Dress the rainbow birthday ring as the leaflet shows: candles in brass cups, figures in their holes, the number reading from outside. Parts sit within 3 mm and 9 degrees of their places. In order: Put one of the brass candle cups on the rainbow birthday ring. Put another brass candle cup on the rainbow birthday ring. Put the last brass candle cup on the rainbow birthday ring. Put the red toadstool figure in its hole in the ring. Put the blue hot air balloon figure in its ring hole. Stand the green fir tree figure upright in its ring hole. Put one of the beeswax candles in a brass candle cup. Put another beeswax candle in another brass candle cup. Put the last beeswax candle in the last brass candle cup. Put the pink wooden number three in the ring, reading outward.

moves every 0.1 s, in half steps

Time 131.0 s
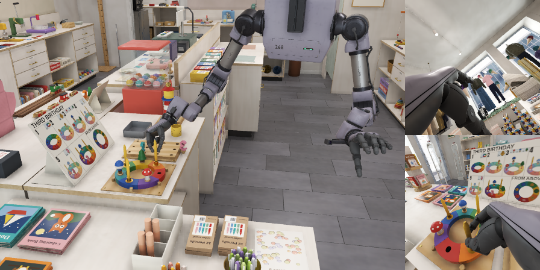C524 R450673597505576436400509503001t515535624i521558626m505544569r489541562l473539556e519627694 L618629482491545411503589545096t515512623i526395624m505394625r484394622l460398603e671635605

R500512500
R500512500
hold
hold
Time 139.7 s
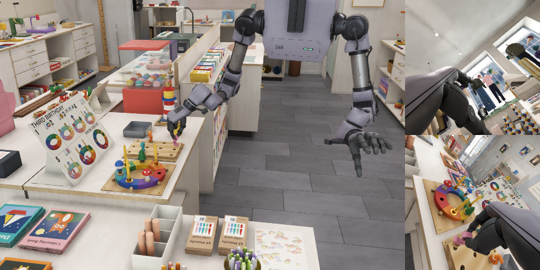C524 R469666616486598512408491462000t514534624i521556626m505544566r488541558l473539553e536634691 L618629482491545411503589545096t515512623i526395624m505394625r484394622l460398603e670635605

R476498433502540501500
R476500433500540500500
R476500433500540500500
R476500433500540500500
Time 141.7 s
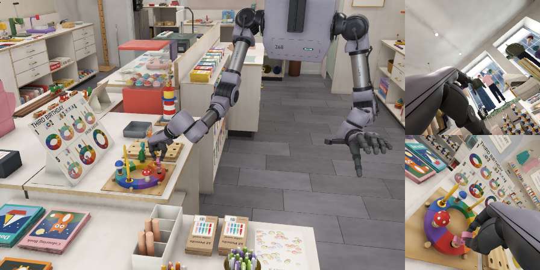C524 R455673578498598519409490541001t514534624i521556626m505545564r488542557l472539552e527622625 L618629482491545411503589545096t515512623i526395624m505394625r484394622l460398603e671635605

R502508501
R500510500
R498510499
R498508499
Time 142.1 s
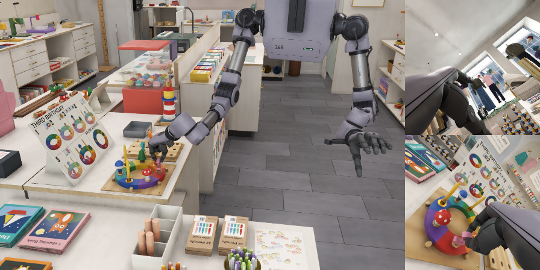C524 R455675578497598518409489541001t514534624i521556626m505545564r488542557l472539552e527622625 L618629482491545411503589545096t515512623i526395624m505394625r484394622l460398603e671635605

hold
hold
R500500500
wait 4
R502500501
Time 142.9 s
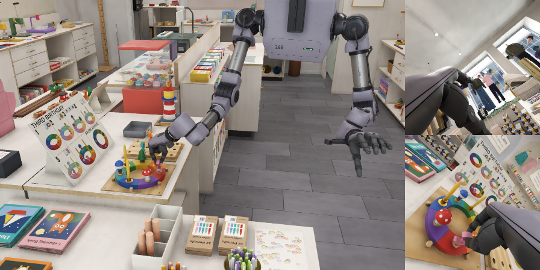C524 R455675578497598518409489541001t514534624i521556626m505545564r488542557l472539552e527622625 L618629482491545411503589545096t515512623i526395624m505394625r484394622l460398603e671635605

hold
hold
hold
R500504500
R500508500
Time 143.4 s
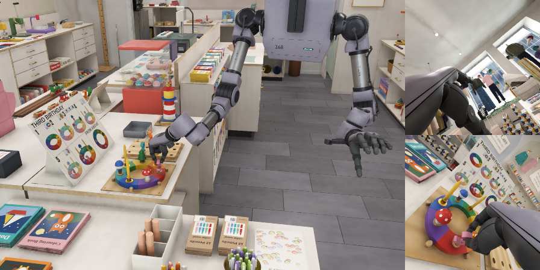C524 R455676578497598518409489541001t514534624i521556626m505545564r488542557l472539552e527622625 L618629482491545411503589545096t515512623i526395624m505394625r484394622l460398603e671635605

R500510500
R500510500t502506499i499493498
Rt501502499i500498499
Rt500499500i500501500
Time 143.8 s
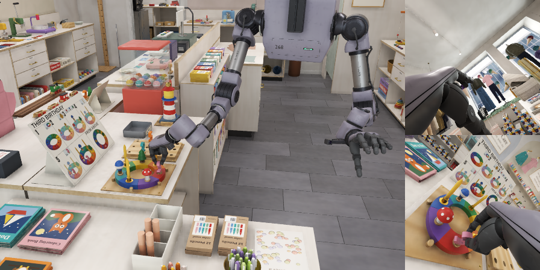C524 R455677578496598518409489541002t514534625i521556626m505545564r488542557l472539552e527622625 L618629482491545411503589545096t515512623i526395624m505394625r484394622l460398603e671635605

hold
Rt500499500i500501500
Rt500499500i500501500
Rt500497500i500503500
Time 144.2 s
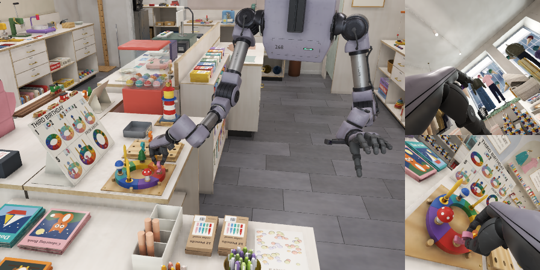C524 R455678578497598518409489541004t514532624i521558626m505545564r488542557l472539552e527622625 L618629482491545411503589545096t515512623i526395624m505394625r484394622l460398603e671635605

Rt501494500i501508500m500499503r500499503l500499502
Rt501494500m500499506r500499505l500499504
Rt500497500m500499507r500499506l500499505
Ri500502499m500500506r500499505l500499504
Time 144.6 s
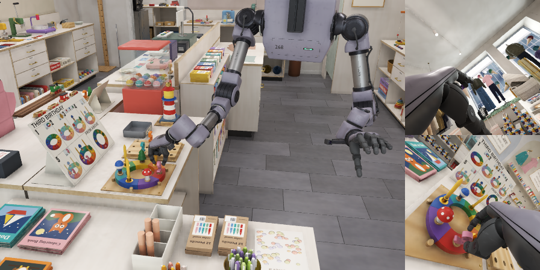C524 R455678578497598518409489541013t515527624i522566626m505543571r489540563l473538557e527622625 L618629482491545411503589545096t515512623i526395624m505394625r484394622l460398603e671635605

Rt500501500r500499504l500499503
hold
Rm500500501r500500501
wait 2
R499486497t500499500
